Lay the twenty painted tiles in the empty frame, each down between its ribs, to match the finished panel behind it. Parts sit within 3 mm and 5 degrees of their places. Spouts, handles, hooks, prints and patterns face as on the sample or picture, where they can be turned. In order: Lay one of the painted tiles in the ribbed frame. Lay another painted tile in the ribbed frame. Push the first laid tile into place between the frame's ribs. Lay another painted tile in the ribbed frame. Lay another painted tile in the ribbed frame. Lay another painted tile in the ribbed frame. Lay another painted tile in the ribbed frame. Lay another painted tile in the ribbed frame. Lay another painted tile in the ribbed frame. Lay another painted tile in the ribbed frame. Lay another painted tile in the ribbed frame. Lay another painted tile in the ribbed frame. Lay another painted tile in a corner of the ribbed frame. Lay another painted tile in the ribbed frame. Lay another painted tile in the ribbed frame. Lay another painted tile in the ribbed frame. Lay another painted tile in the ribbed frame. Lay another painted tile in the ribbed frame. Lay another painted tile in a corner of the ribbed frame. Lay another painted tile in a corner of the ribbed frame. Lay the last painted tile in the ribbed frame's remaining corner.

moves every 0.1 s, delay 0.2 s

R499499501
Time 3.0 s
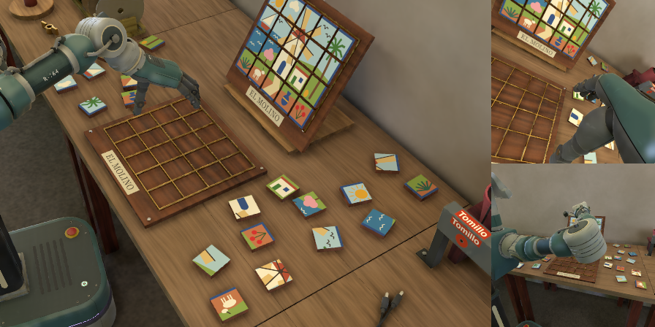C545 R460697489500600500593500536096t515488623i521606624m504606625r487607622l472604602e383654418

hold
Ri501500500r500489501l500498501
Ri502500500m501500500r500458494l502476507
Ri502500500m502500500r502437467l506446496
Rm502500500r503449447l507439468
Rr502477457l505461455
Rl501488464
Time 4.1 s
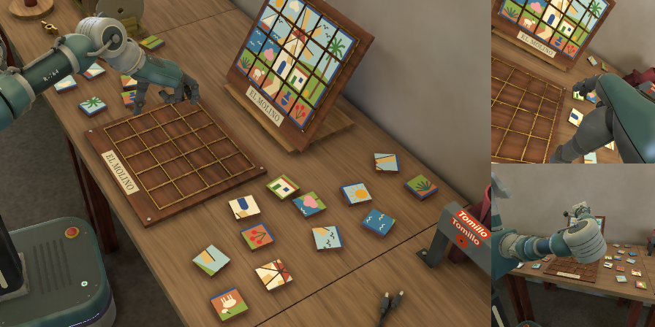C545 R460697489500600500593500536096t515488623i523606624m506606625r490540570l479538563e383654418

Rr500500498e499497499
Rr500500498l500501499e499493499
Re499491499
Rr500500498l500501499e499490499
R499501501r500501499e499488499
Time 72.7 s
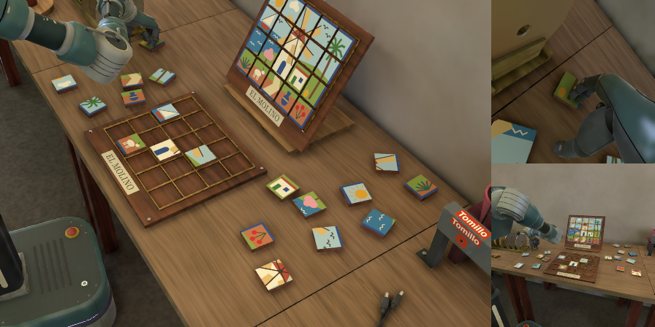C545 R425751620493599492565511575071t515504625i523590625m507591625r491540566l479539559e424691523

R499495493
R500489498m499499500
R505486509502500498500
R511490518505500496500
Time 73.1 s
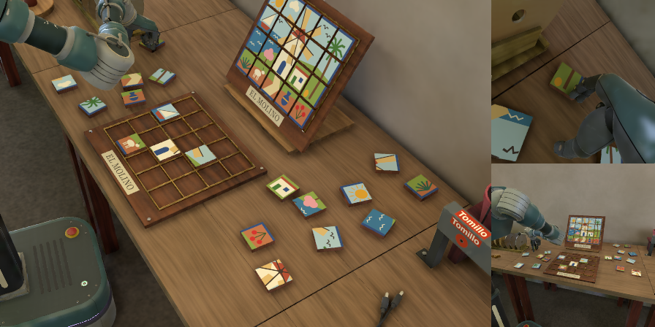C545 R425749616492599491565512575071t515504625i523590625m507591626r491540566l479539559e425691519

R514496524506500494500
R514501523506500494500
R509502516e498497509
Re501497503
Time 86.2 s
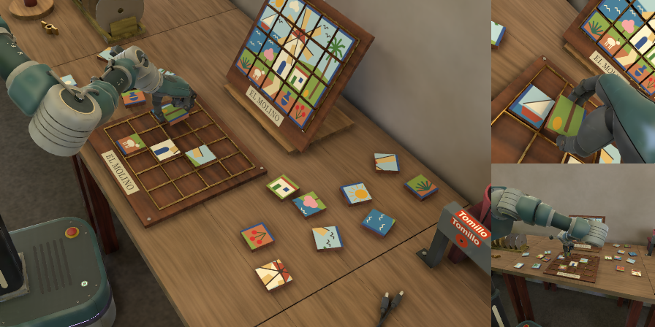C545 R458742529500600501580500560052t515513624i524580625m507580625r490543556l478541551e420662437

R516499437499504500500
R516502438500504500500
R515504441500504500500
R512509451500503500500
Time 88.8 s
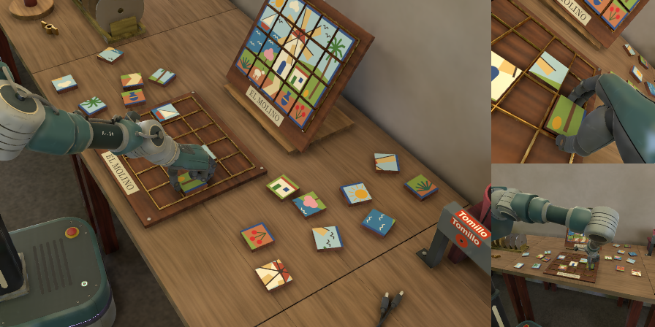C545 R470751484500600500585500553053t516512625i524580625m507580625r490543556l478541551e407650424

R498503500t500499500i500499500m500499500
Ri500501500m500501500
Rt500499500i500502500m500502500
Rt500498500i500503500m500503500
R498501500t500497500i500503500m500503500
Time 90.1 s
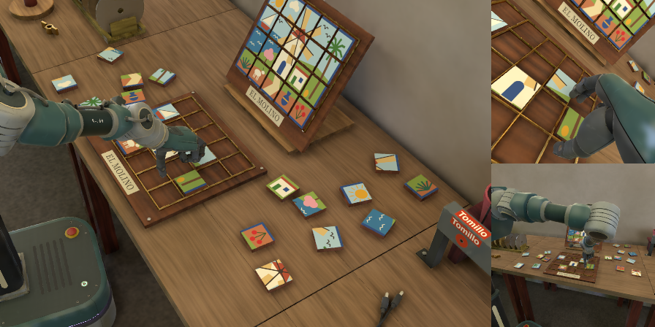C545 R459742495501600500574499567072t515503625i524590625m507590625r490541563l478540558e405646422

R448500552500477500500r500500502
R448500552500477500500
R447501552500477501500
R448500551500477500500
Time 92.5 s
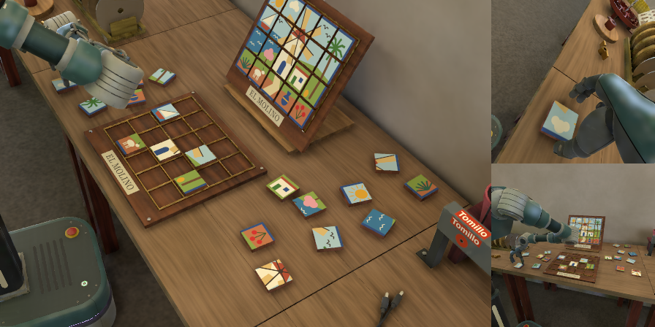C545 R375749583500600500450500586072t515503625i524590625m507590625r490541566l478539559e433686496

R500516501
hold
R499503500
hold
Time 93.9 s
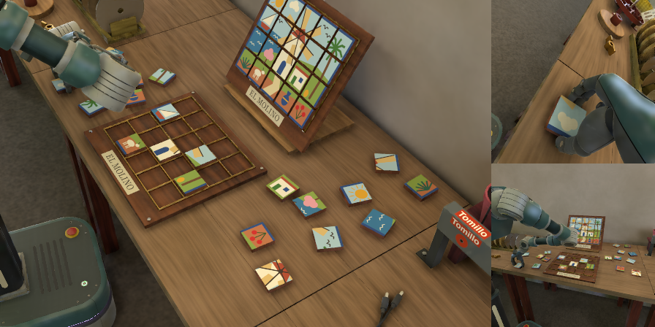C545 R375754583500600500449500586054t515511625i524580626m507580625r490541566l478539559e432687496

R519472492500490500500t501514499i500493500m500493499r500500497
R535478485500482500500r500500497l500500498
R545487480499477500500t500513499r500500497l500500498
R552493479500476500500r500500497l500501498
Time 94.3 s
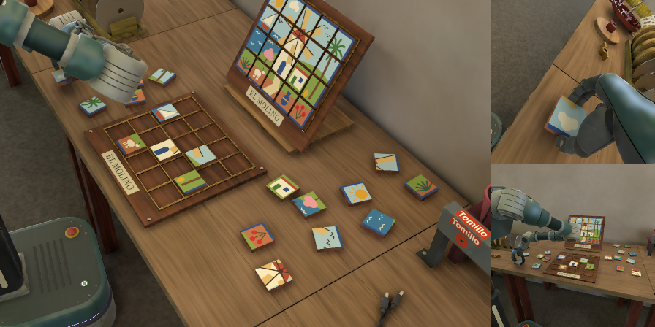C545 R380744581500600500442500581053t515512624i524579625m506579625r490541562l479540556e441674495

R552496480500476500500
R552498480500475501500r500501497l500501498
R556499477500472501500
R560499475500470501500
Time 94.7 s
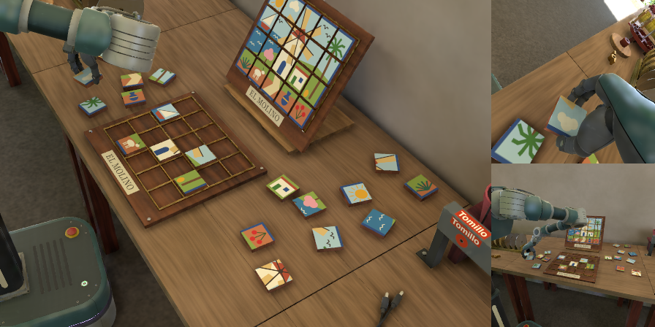C545 R401742572501600500419501558053t515512624i524579626m507579625r490541559l479540554e446659490

R562499474500469500500r499501499l500501498
R563500475500469499500
R563500475500468499500e503495515
R563500475500469499500e503494518
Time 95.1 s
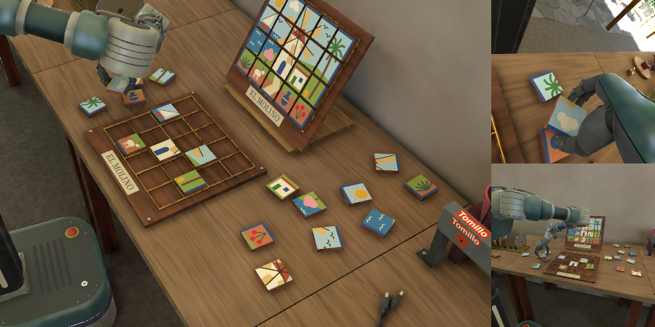C545 R425742561500600501402500522053t515512624i524579626m507579625r490542557l478541551e446659487

R563500474500469499500e503494522
R562502474499470499500e501498525
R559504476499471499500e500499529
R551509479499474499500e498503530
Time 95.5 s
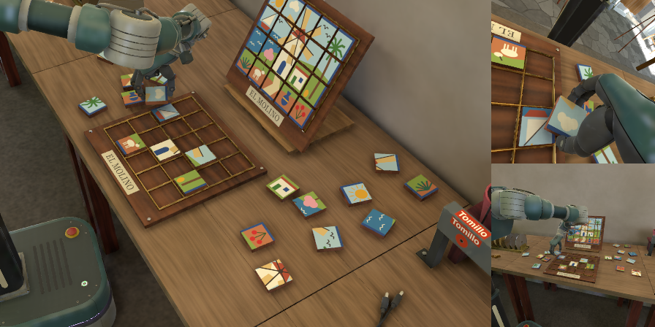C545 R451742551499600502402499480053t515512624i524579626m507579625r490542556l478542551e447657494

R538513484499480498500
R523513490499487498500
R510508495
hold
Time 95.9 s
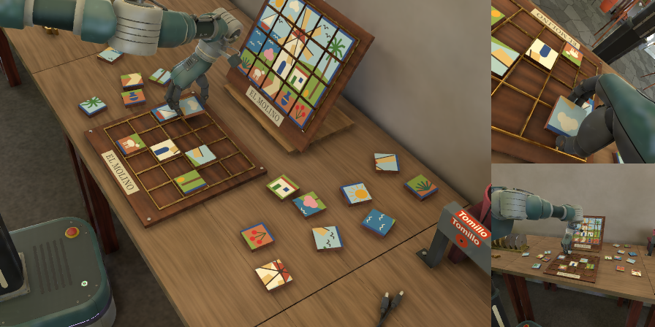C545 R470745543499600501413499451052t515512624i524579626m507579625r490542556l478542551e446659503

R499500500
hold
hold
R499501500
R499504499
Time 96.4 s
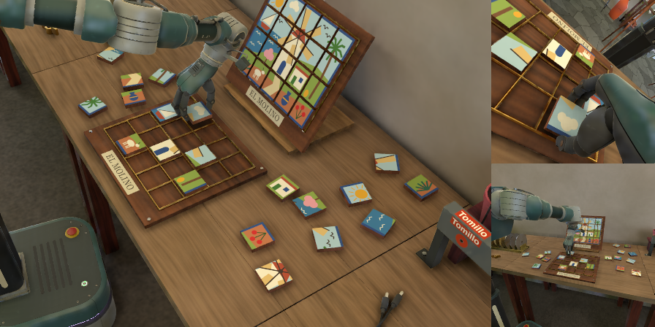C545 R471747542500600500415500448052t515512624i524579626m507579625r490542556l478542551e446659504

R499506498
R498507499
R498506500
R498505501
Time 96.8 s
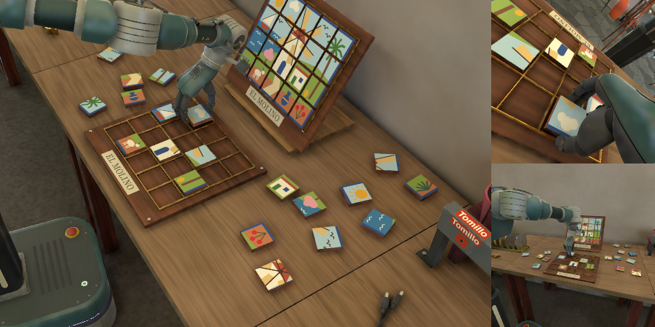C545 R472749541500600500415500448052t515512624i524579626m507579625r490542556l478542551e446661505

R499503500
hold
hold
hold
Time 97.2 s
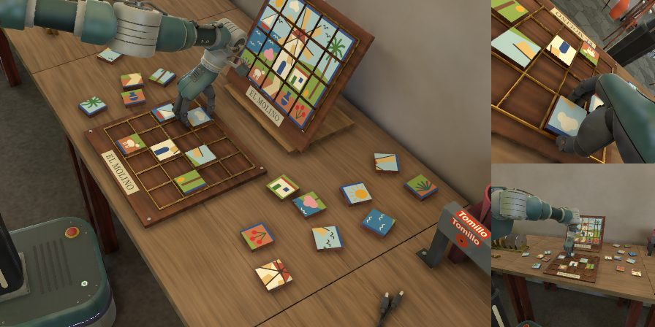C545 R472751541500600500415500448053t515512624i524579626m507580625r490542556l478542551e445662506

Rt501508500i499496500m500496500
R499501500500501500500t500501500i500499500m500499500
Rt500499500i500501500m500501500
Rt500499500i500501500m500501500
Rt500498500i500502500m500502500
R498499500t500497500i500503500m500503500
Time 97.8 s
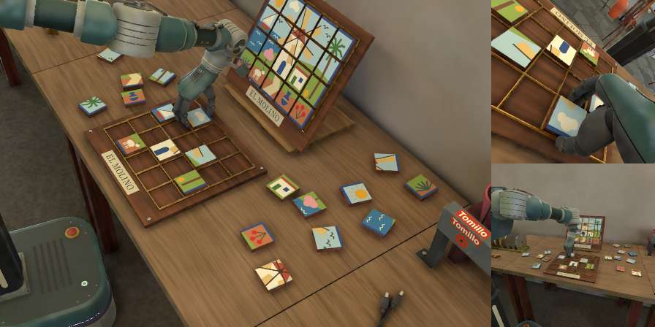C545 R472751541500600500414500449055t515510624i524580626m507581625r490542556l478542551e445662506

R498493500t500493500i500510500m500509500r500500502l500499502
R498485502t500491500i500510500r501497503l500499503
R494479509500505500500t500495500i500506500r500498506l501497504
R488478518500511500500t500499500r500499504l501499505
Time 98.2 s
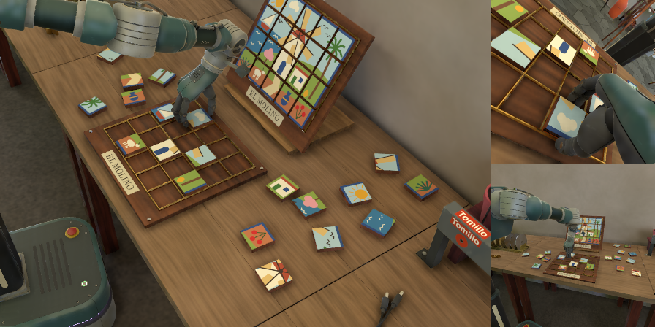C545 R472750541500600500414500449067t515505625i524587626m507587625r490542557l478541552e446661504

R480482531500520500500t500502500r500500503e501494503
R474488543500528500500r500500502l500500503e500499509
R469494551500533500500r500500502e499504511
R467498554500534500500r500500502l500500502e497508508
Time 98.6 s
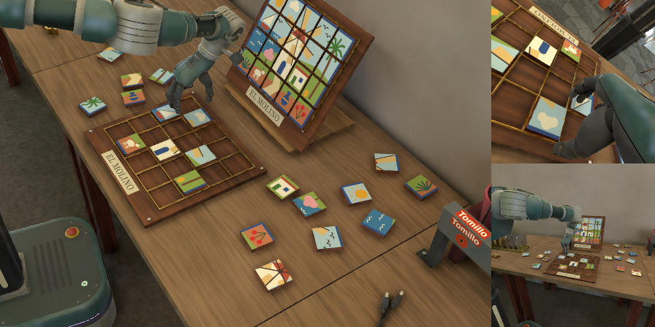C545 R467742550500600501406500466072t515503625i524591626m507590625r490540563l479540557e446658504

R466498554500535501500r500500502e497508506
R467499553500535501500r500500502e497508506
R469504551500534500500e496509505
R471508548500531500500e495510508
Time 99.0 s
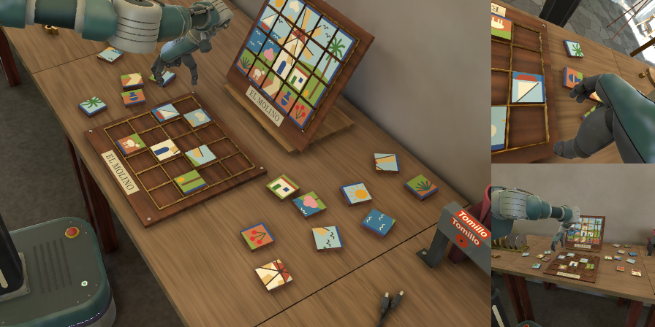C545 R454741571500600500401500513072t515503625i524591626m507590625r490540565l478539559e445661507

R477514537501524500500e495512509
R484516525501516500500
R492513512
hold
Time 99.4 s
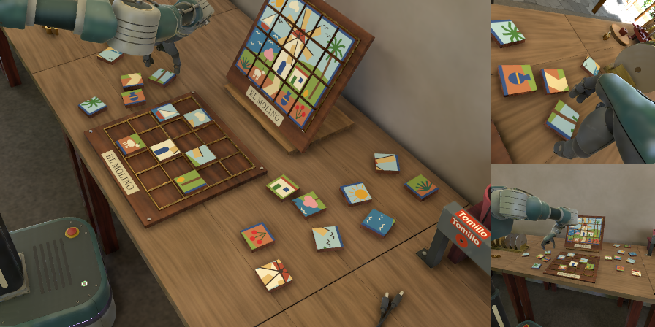C545 R445745588500600500413500549072t515503625i524591626m507590625r490540566l478540559e444664510

hold
R499499500500501500500
hold
hold
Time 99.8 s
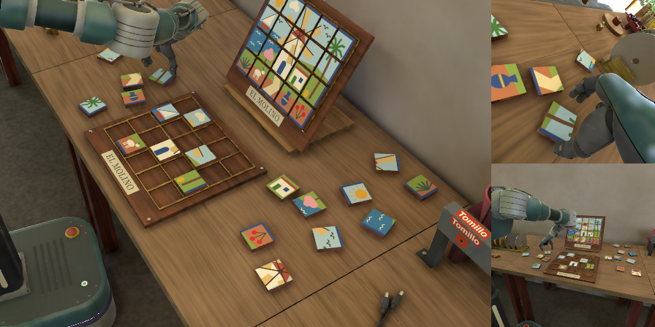C545 R444747590500600500415500552072t515503625i524591626m507590625r490540566l478540559e443665511

hold
R499512500
R500523500
R499525501
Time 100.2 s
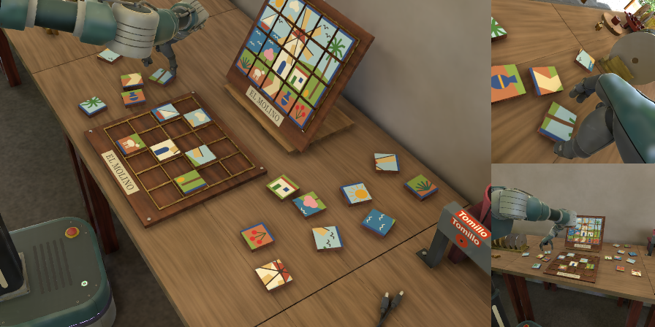C545 R444748590500600500415500553072t515503625i524591626m507590625r490540566l478540559e443666511

R499516501
hold
R499502500
hold
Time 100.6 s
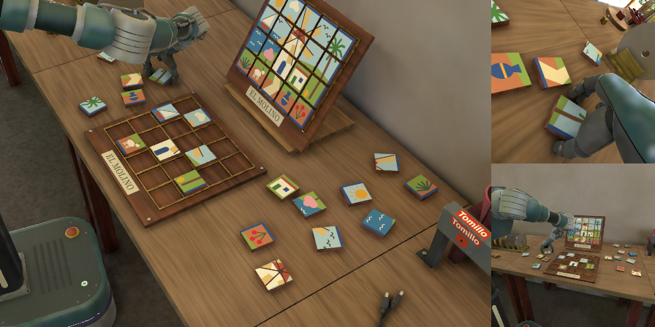C545 R444755590500600500415500553072t515503624i524591626m507590625r490540566l478540559e440671513

R499502500i500501500m499499500
Rt500506500i499499500m499497500r500500499l501500499
R499501500t501511500i499496500m500494499r500500497l501500497
R499498500t501514500i499495500m500493499
R498497500t501514500i500494500m500494500r500500497
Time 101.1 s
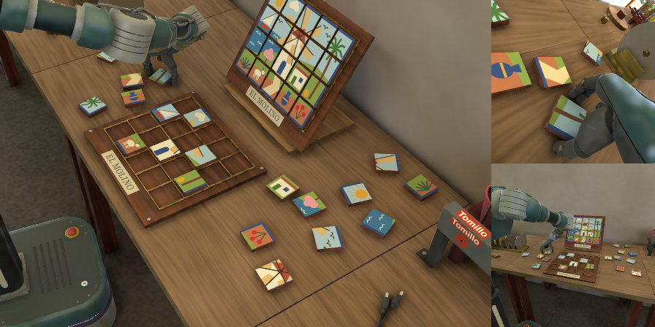C545 R444755590500600500415500553069t515505624i523590626m506588625r490540565l479540558e440671514

Rt500512499i500493500m500494500r500500497l500500498
Rt500510499i500493500m500492500l500500498
Ri500493499m500490499r500500497l500501498
R499494500t500511498r500500497l500501498
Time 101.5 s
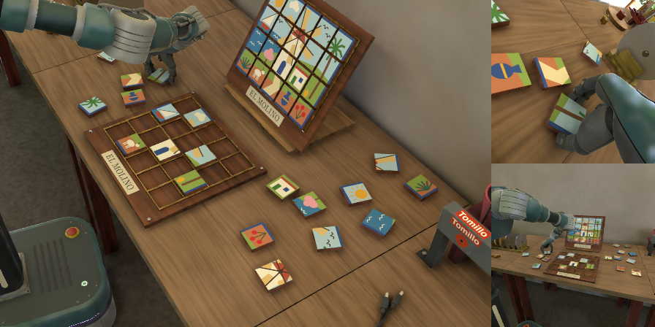C545 R444755590500600500415500553053t516515624i523584626m506583625r490540561l479540555e441670513

R499485500l500501498
R501476495r500501498l500501498e509484489
R504471485500502500500t500513499r500501498l500501498e512480479
R511474471500504499500e512480465
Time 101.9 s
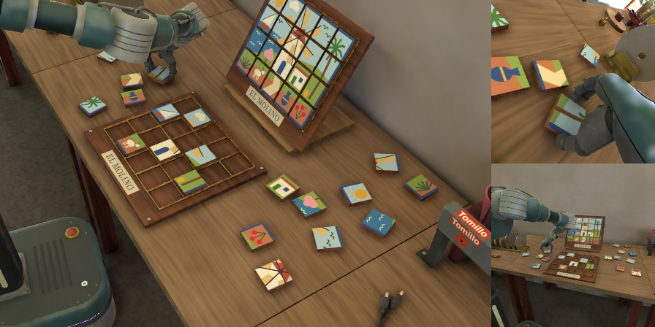C545 R444750590500600500415500553053t516514624i523582625m506582625r490540558l478541553e442667511

R518481455500506500500e509485453
R523490443500508500500r500502499l500500499e505490446
R525495438500509500500e500492443
R525499437500509500500e496494447
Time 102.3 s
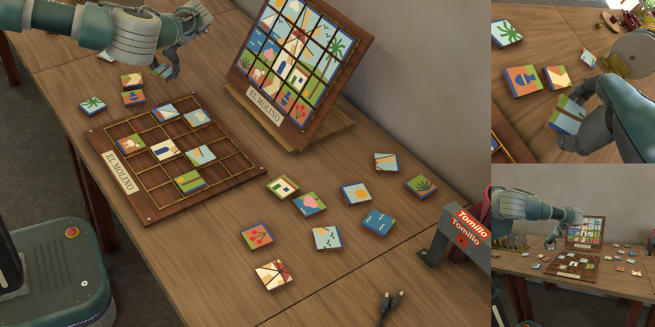C545 R451742573500600501420500559053t516514625i523582625m506582625r490541557l478542551e446660493

R525500437500509500500e493494450
R526500437499509500500e490495454
R526500437499509500500e488496457
R526500436500508501500e487497462
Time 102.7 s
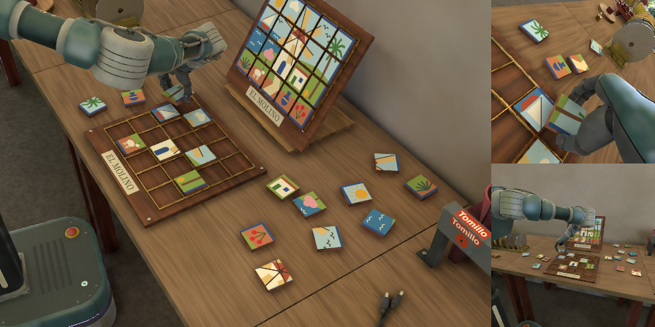C545 R461742548501600501428500569053t516514625i523582625m506582625r490542556l478542551e443658472

R526499436502508502500e486497465
R527499436504509503500e486501471
R526500436504509504500e487503477
R525501438504509503500e491504484
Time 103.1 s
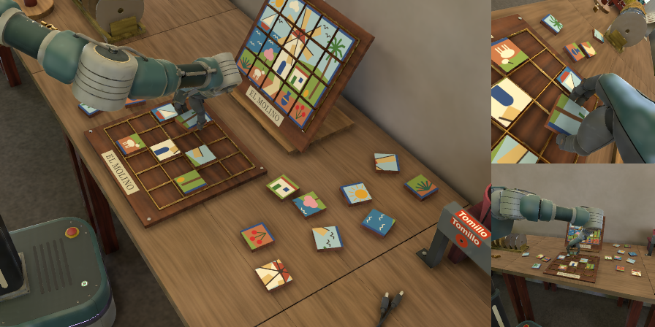C545 R472742522498600503436496577053t516514625i523582625m506582625r490542556l478542551e437656457

R524503441504508503500e493507492
R520506451504507503500e497511501
R514510464504505503500e501514509
R508509480503503502500
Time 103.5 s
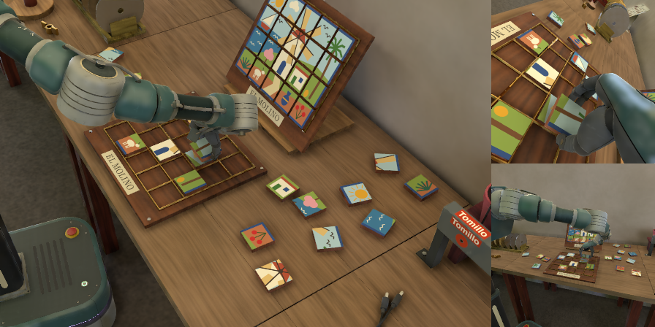C545 R481743498494599510446488583053t516514625i523582625m506582625r490542556l478542551e434659452

R503505492
R499501499
hold
hold
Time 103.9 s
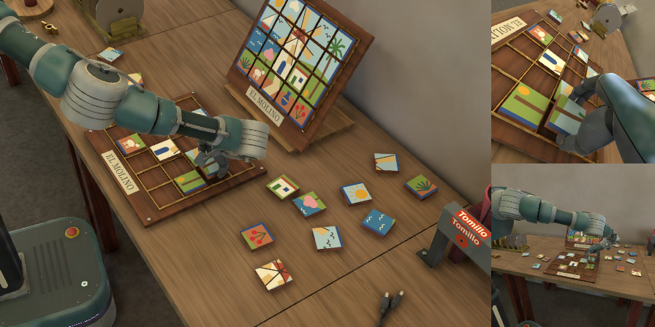C545 R483746493492599513449485584053t516514625i523582625m506582625r490542556l478542551e434662454

R500501499500499499500
R501503498500498500500
R500506498
R500506499
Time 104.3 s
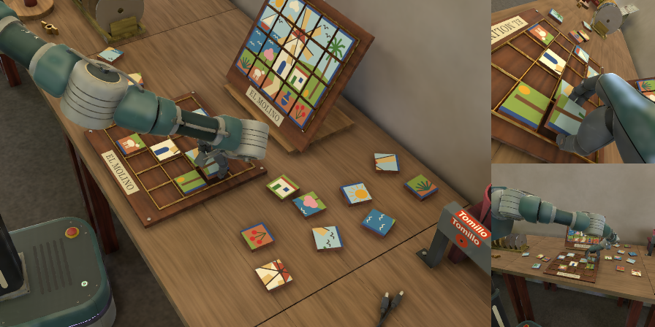C545 R484747492492599513448485584053t516514625i523582625m506582625r490542556l478542551e435662456

R499506499
R498504500t501513498m500492498r499501500
hold
hold
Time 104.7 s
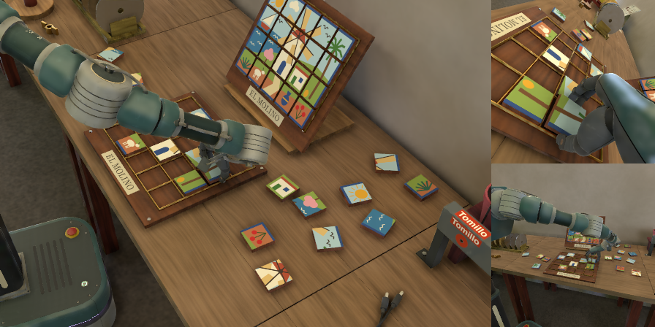C545 R484750492492599513447485584053t516514625i523582625m506582625r490542556l478542551e435665458

hold
hold
hold
R498498500
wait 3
R498499501500499499500t500507499i500498500m500496499
R499500501t500499500i500499500m500499500
R499500501500499500500i500501500m500501500
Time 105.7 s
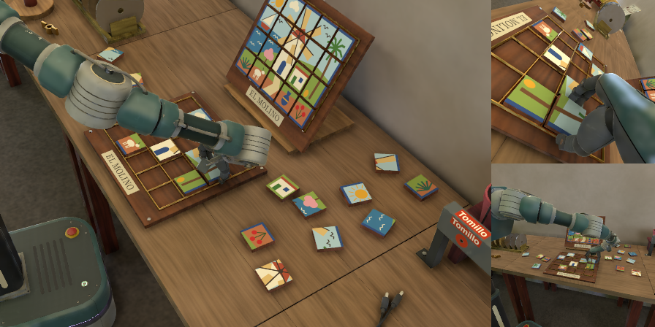C545 R484750491492599513447485584053t516514624i524582625m507581625r490543556l478542551e435664458

Rt500499500i500502500m500502500
Rt500499500i500503500m500503500
R497498501t500498500i500503500m500503500
R497493501t500492500i500507500m500507500r500498503l500499503
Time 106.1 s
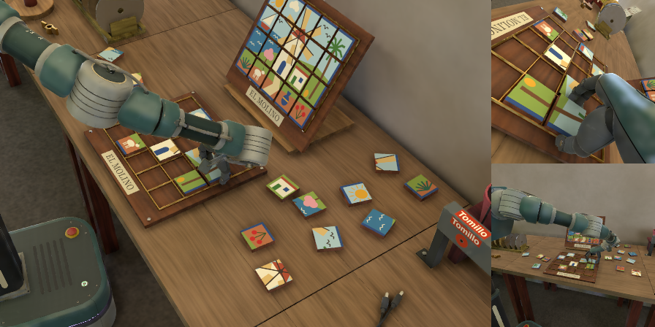C545 R484750492492599513446485583057t516512624i524584625m507583625r490543556l478542551e436665459

R499487500500501499500t499492500i500505500m500505500r500497504
R504482499499506499500r500498507l501498506
R510481498498512499500t499498500l501499504
R519484496496522499500r500500504l500500503
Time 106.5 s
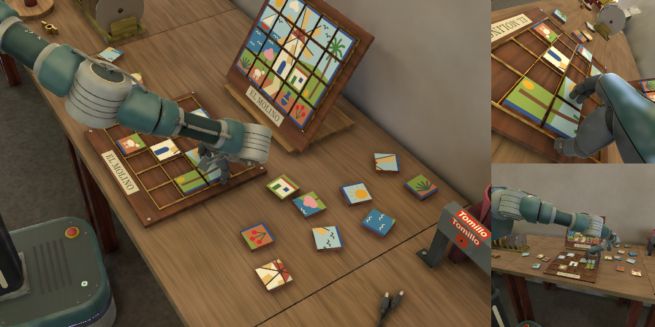C545 R484747492493599513447485583070t516505624i524590625m507589625r490541559l478541553e435662455

R526489495495530499500l500500502e496490489
R531494494495535499500r500500502e497492491
R534497494495537499500
R534499494495538500500l501500501
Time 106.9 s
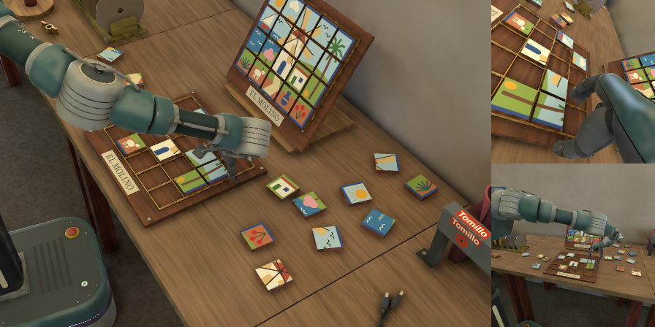C545 R493742490497600509476491597071t515504624i524590625m507589625r490540564l478540558e433658450

R535499494496538500500r500500501
R534499493497538501500
R535500493497537501500l500499501e504496507
R533503494498536501500e507497511
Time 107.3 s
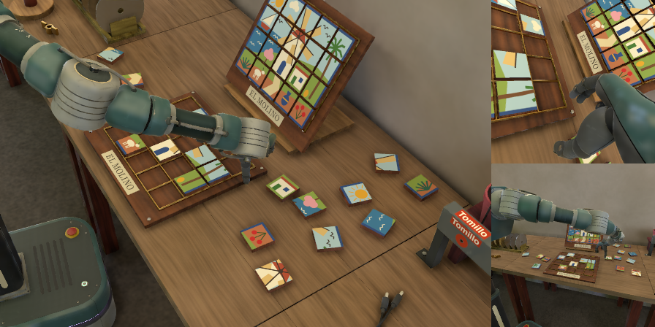C545 R508742486500600503527497596071t515504624i524590625m507589625r490540566l479540559e433657449

R531506495498533500500
R523511496499526500500
R514513497499517500500
R505510499500509500500
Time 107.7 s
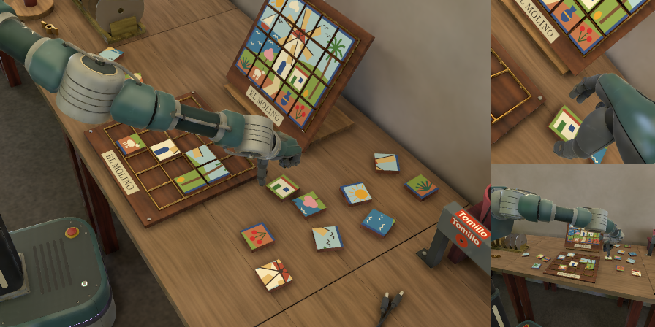C545 R521744483500600500569500573071t515504624i524590625m507589625r490540566l478539560e436656454

R501504500
hold
hold
hold
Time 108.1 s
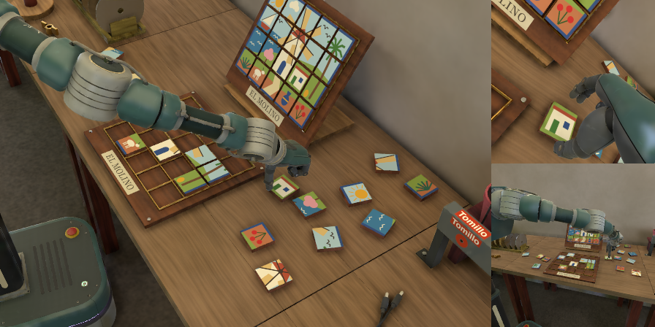C545 R524747483500600501577500564071t515504624i524590625m507589625r490540566l478539560e436658456

R498510501
R498521500499501499500
R497524501
R498516501
R498507501500500500500
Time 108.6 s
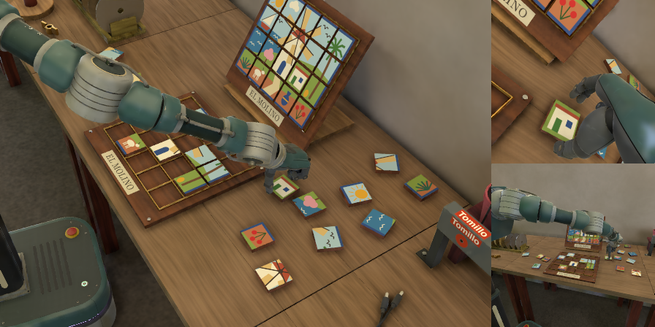C545 R524753482500600500577500564071t515504624i524590625m507589625r490540566l478539560e436664459

hold
hold
hold
R497498500t500506500i500494500m500494500
